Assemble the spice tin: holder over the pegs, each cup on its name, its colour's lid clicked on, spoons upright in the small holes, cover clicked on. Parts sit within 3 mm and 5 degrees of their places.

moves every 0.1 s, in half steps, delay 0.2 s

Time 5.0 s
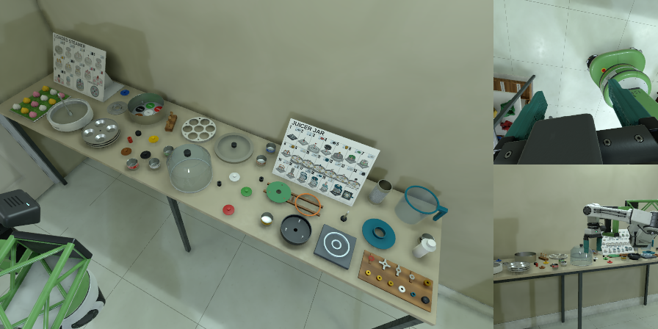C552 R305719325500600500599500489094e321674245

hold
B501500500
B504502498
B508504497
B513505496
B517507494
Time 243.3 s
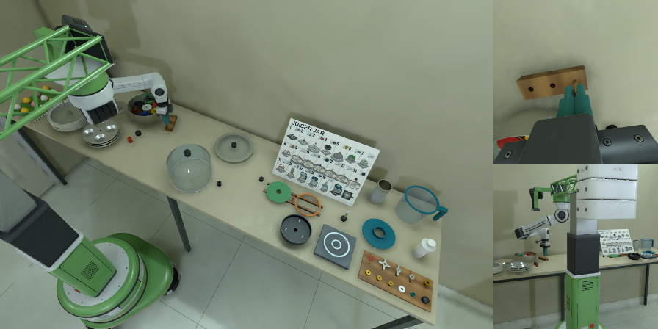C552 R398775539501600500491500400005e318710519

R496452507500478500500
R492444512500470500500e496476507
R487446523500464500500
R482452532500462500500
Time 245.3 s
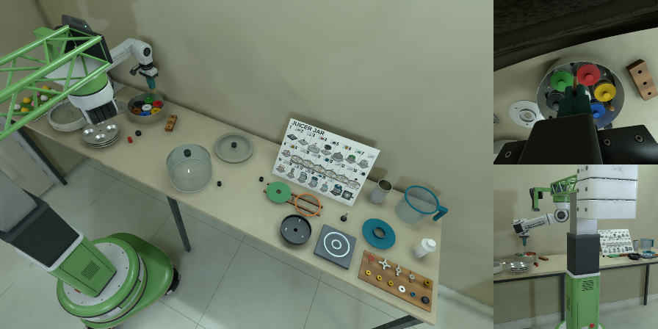C552 R372755589500600500588500452005e319699525

hold
R503516500
R503536500e503512497
R503552500503502500500
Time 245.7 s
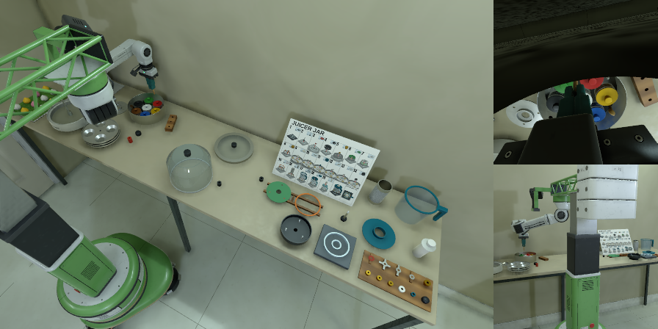C552 R371756590500600500590500456005e320700526

R500556500
R500548500500500500500
R500536500
R500518500
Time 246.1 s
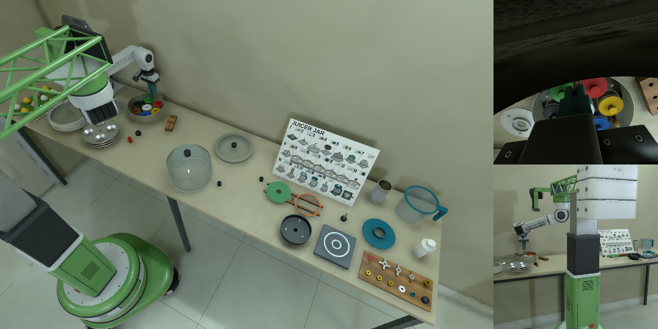C552 R372766590500600501589500455005e321704525

hold
hold
hold
R500500500
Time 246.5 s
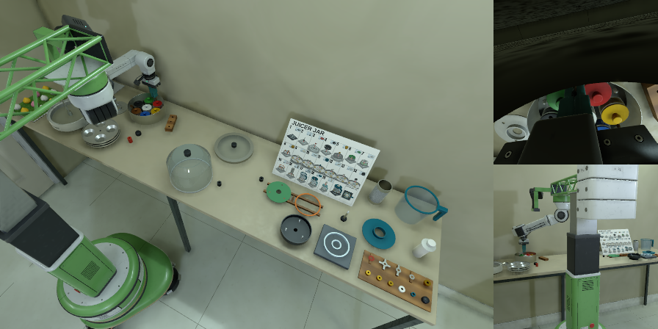C552 R372771590500600500589500455005e322706524

R500504497
R500510497
R500516500
R500520500
R500522500
R500516500
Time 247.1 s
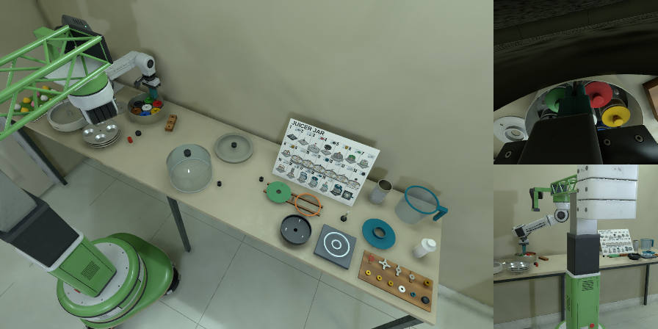C552 R372773590500600500589500455005e323708524

hold
hold
hold
R500498500500500500510
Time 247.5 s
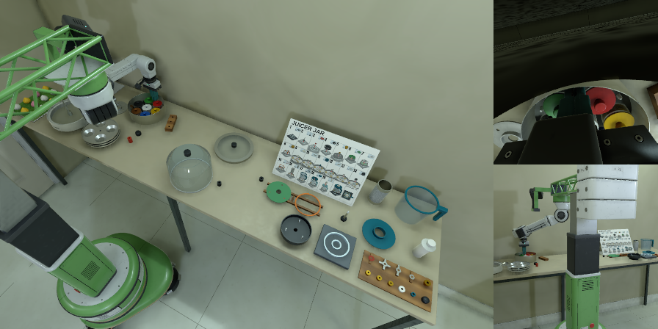C552 R372776590500600500589500455005e323709524

R500498500500500500507
hold
hold
hold
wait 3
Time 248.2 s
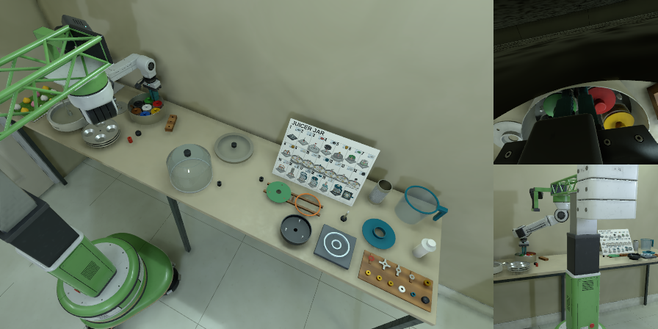C552 R372776590500600500589500455012e323709524

hold
hold
R501478498
R503456497e490476505
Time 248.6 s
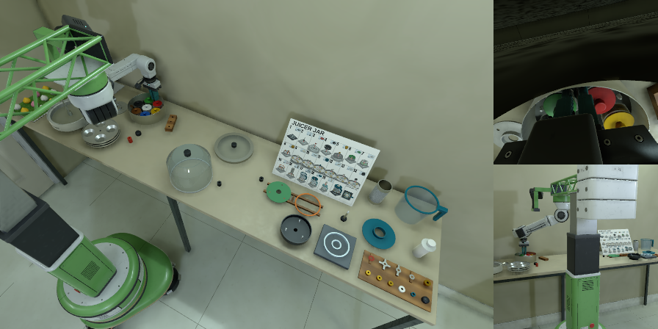C552 R372776590500600500589500455012e323709524

R509450492e490474505
R522458484500500500536e495482503
R549468466e502494504
R570476450e510502506
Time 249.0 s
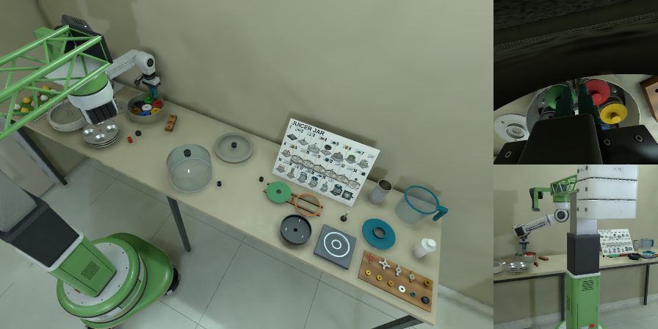C552 R372770590500600500589500455012e322706524

R584488441e519508509
R588494439e528512511
R589500438e535516512
R591500436e539518513
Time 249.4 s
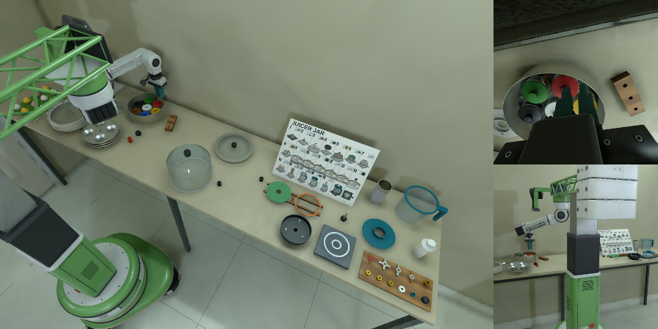C552 R386764580500600501589500455017e324705525

R591500436e544514517
R589500438e548512518
R589500438e554512518
R589498438e561514516
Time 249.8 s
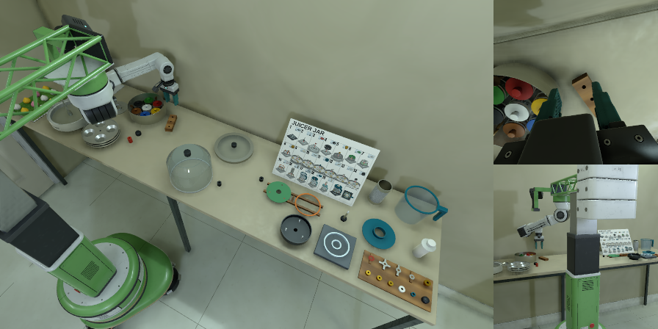C552 R405764567500600501589500455048e332709529

R589498438e563512516
R589498438e569510515
R591500436e573510514
R591500436e579508511
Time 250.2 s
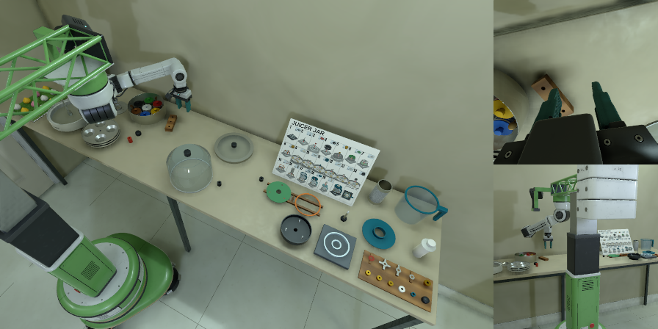C552 R422764555500600500589500455048e344711532

R589500438e581508507
R589498438e584506504
R589498438e587504501
R589498438e588502497
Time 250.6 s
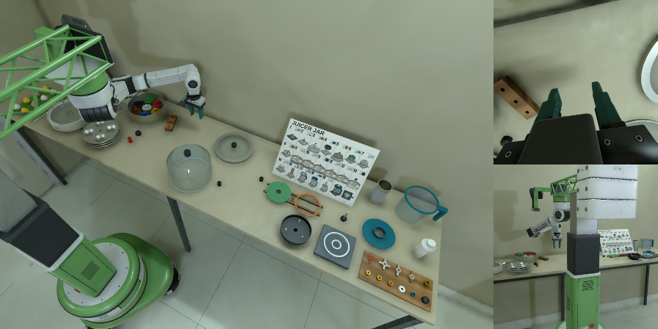C552 R443764540500600500589500455048e361713535

R589500438e590500491
R589500438e591498487
R589500438e592496483
R589500438e592496477
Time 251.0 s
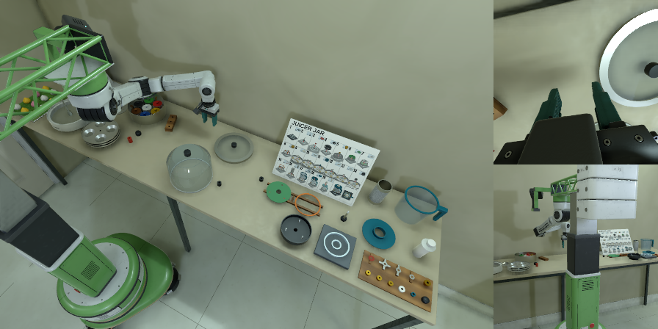C552 R462764527500600500589500455048e381713534

R588506439e589496472
R583518442e583498466
R568534453e564506466
R549548466e545514470
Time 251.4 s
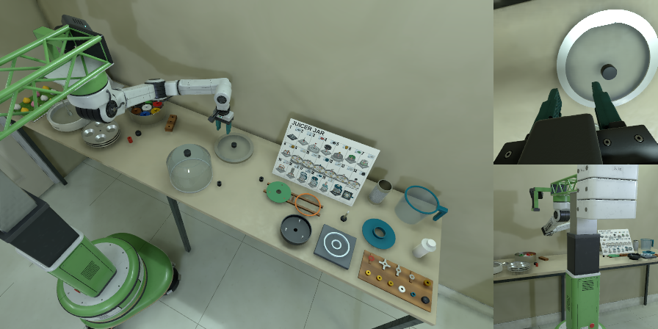C552 R481765514499600500589501455048e401712529

R527550481
R511542491
R503524497
hold
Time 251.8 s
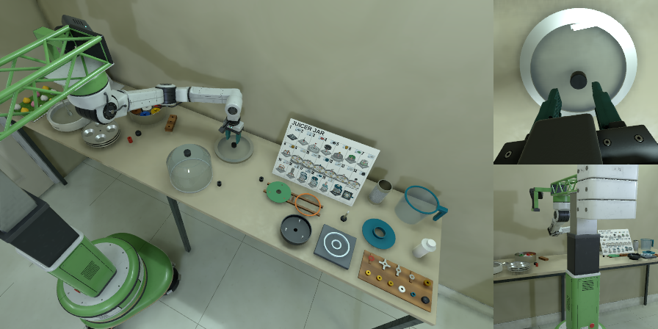C552 R492774506499600500589501455048e412714523

hold
hold
R502516501
R505534504
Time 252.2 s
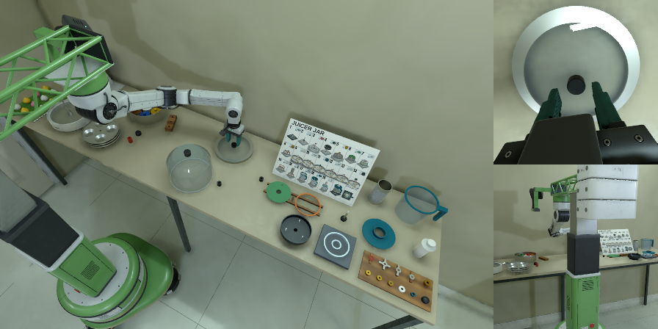C552 R493777506500600500589500455048e412716522

R503538503498500499500
R502530501
R500516500
hold
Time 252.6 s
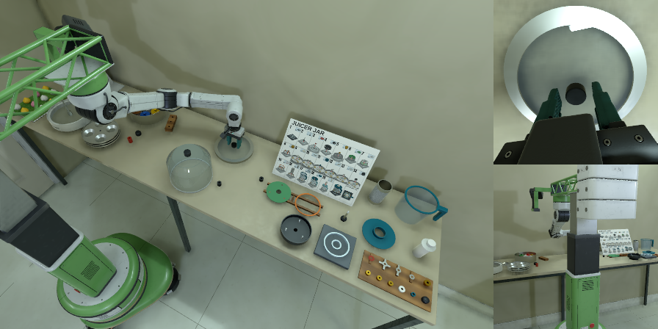C552 R493783506500600500589499455048e412718520

R500500500
R500500500500500500466
hold
hold
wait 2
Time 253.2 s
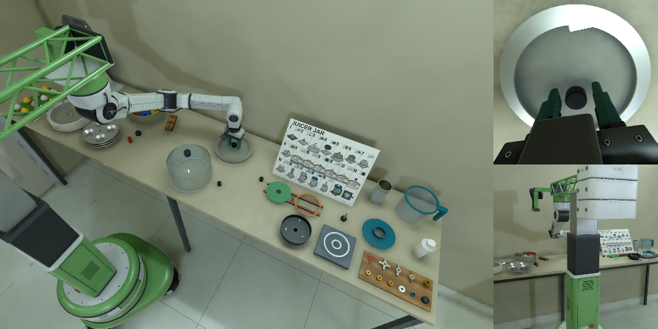C552 R493785506500600500589499455048e412719520

hold
hold
hold
hold
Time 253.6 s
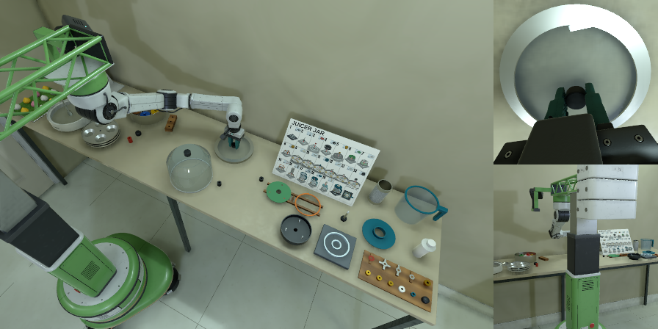C552 R493784506501600500589499455029e412719520

hold
R500474500
R497446500502500501500e502474515
R490418505e496462526
R479406508e485462529
R462412519e465470533
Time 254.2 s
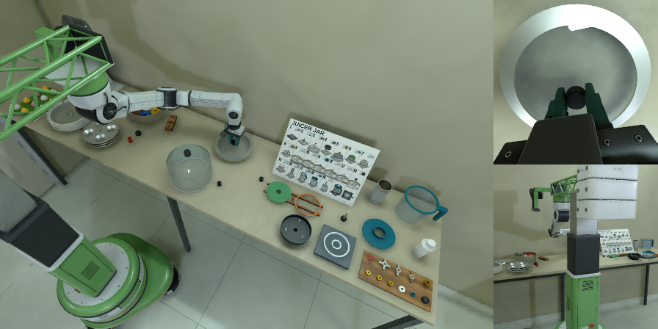C552 R493777506500600500589500455029e412717521

R442434529e447482536
R420462539e426496536
R407480546e407506533
R398492549e400510526
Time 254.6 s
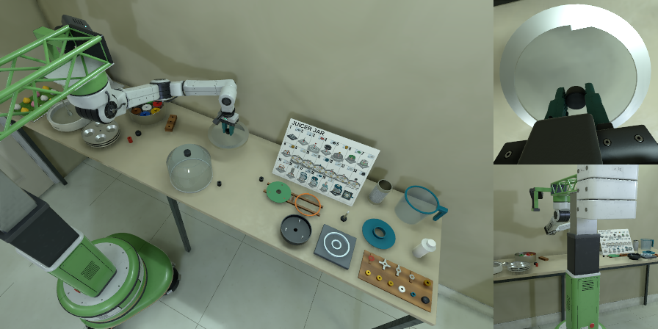C552 R483761511501600500589500455029e405711528

R398498549e395510520
R397498551e395508514
R397500551e394504508
R400500550e395498504
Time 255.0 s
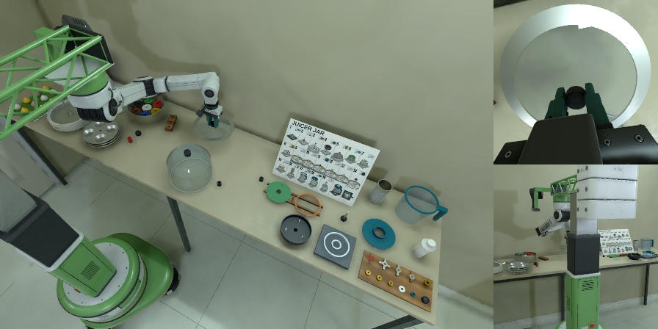C552 R462760522500600500589500455029e384712534

R400498550e393476507
R398498552e394470503
R397498551e397480492
R398498549e401490482
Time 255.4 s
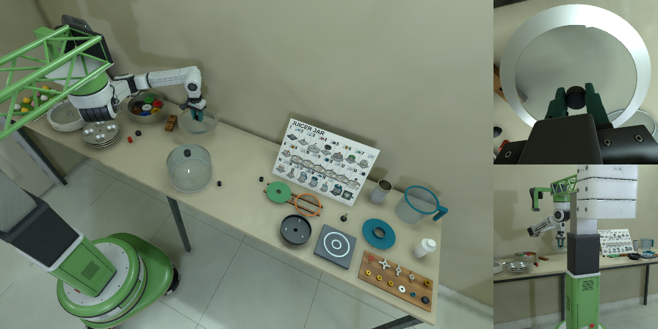C552 R444760531500600500589500455029e361711535

R398498549e406490476
R400498550e410488472
R400498550e416488469
R398498552e420484467
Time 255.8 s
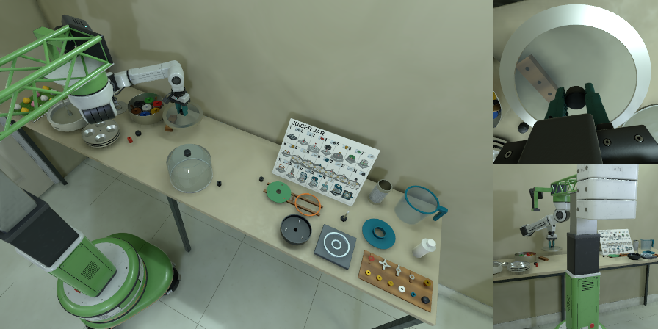C552 R419760543500600500589500455029e340708532

R398498552
R400498550
R400498550
R397498551e444484464
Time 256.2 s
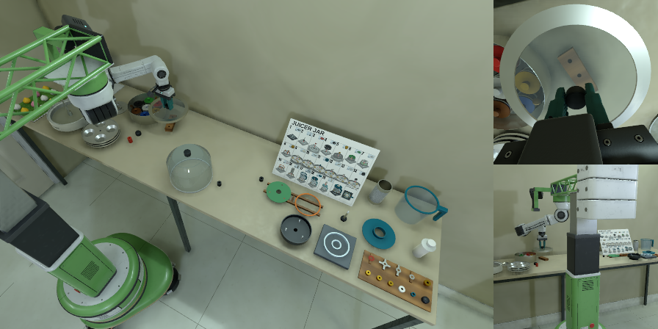C552 R400760553500600500589500455029e323705525

R398498549e450480466
R402498547e457482470
R409498546e466486475
R429500536e476490482
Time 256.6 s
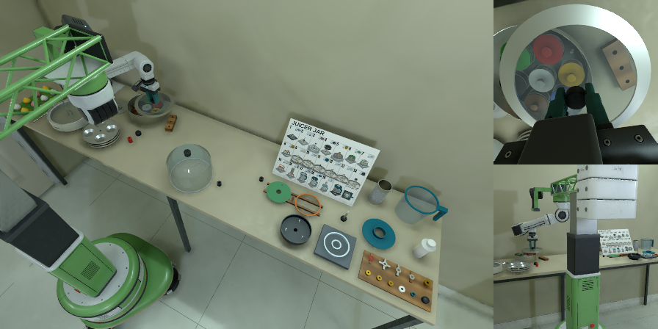C552 R376760565500600500589500455029e310703517

R452502524
R477502511
hold
hold
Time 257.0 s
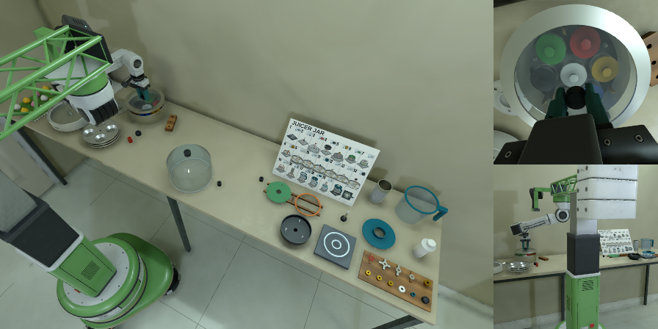C552 R363761572500600500589500455029e305701513

hold
R500508500
R501520498
R501524498
R500518500
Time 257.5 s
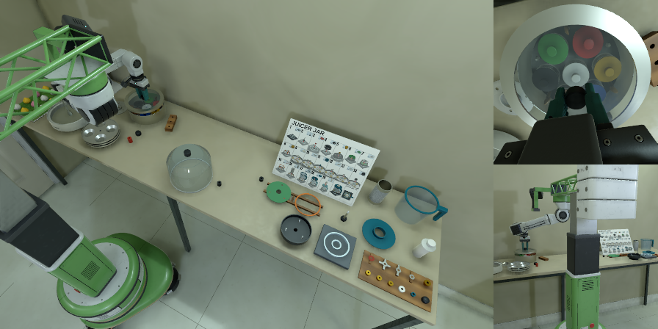C552 R362761572500600500589500455029e305701513

R500508500
hold
hold
hold
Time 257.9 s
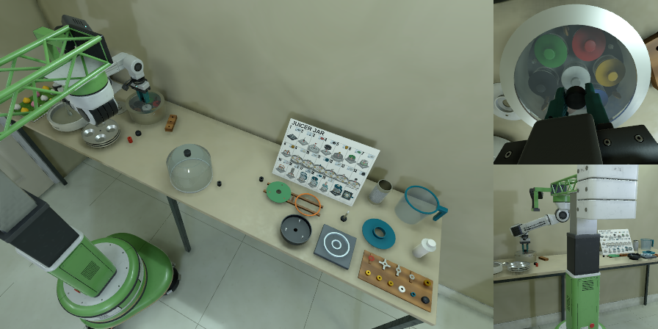C552 R363766572500600500589500455029e306703512

R500502500
R498506499
R498510499
R500514500
R500518500
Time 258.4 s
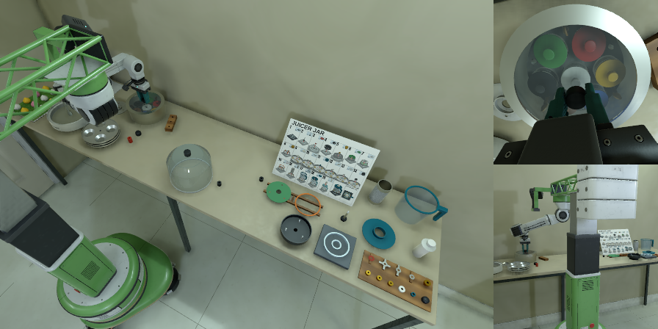C552 R363766572500600500589500455029e306704512

R501520498
R500520500
R498524499
R498526499
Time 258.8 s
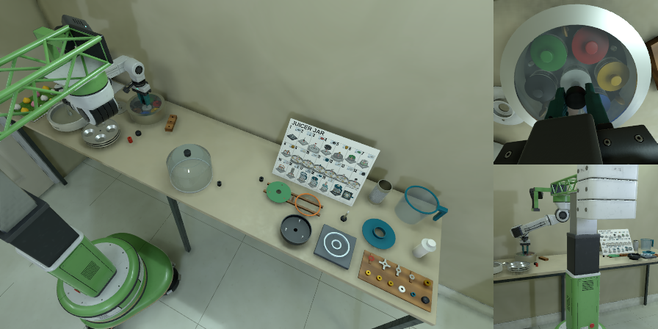C552 R363770572500600500589500455029e306706511

R500524497
R500520497
hold
hold
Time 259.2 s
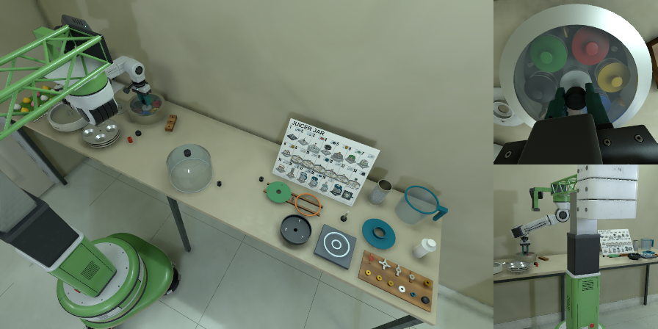C552 R363770572500600500589500455029e306706511

R500514497
R498508499
R498500499
R500496500e500494503
R500494500e499490504
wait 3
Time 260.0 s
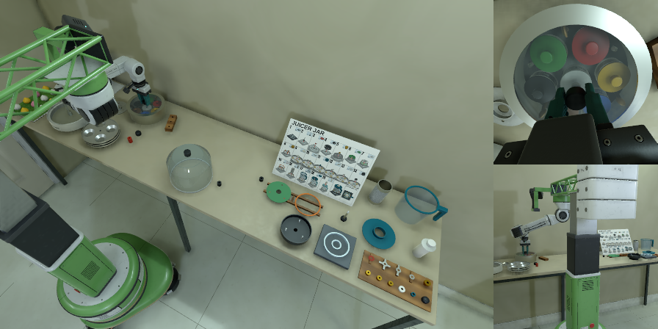C552 R363770572500600500589500455029e306706512

R500496500
R500500500500500500519
hold
hold
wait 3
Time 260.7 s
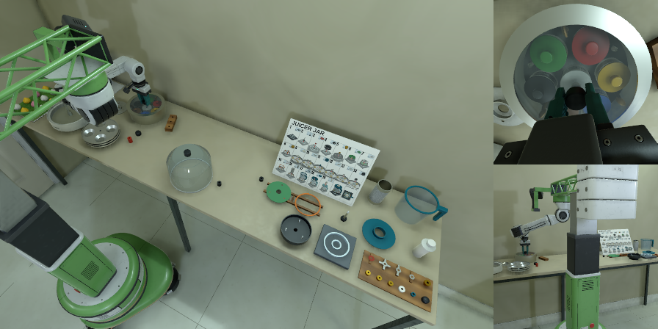C552 R363770572500600500589500455034e306705512

hold
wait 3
R498474499
R500446497
R495422490
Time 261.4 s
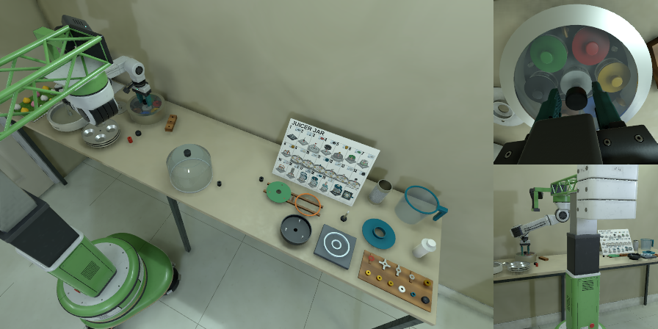C552 R363770572500600500589500455048e306705512

R489412477e475458492
R477414456e463458475
R471428442e456466462
R474446448e462474464
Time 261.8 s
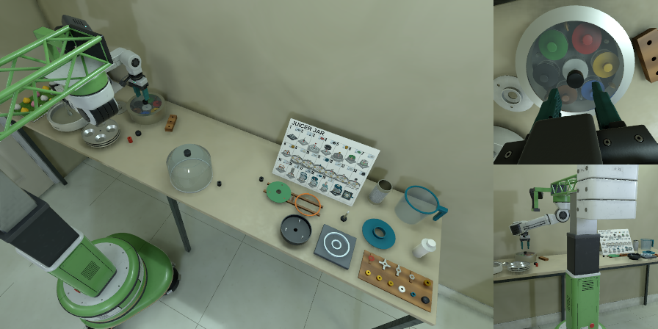C552 R361756570500600500589500455048e303699511

R482464460
R492482479
hold
hold
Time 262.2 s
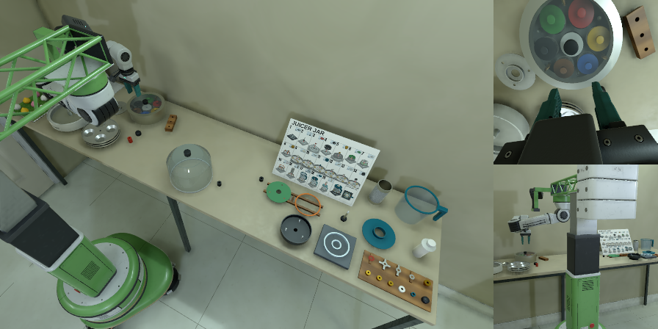C552 R356744559500600501589500455048e295693504

R500500500
hold
hold
hold
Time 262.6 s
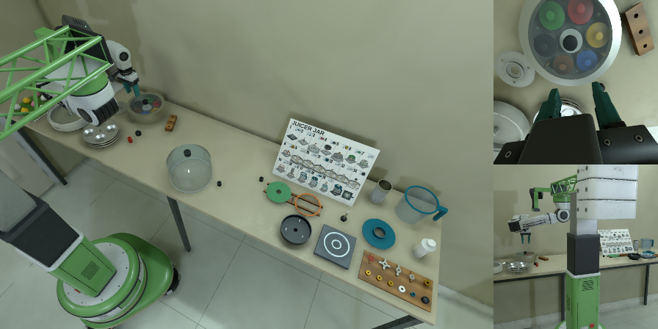C552 R356743559500600500589500455048e295693504

hold
hold
hold
hold
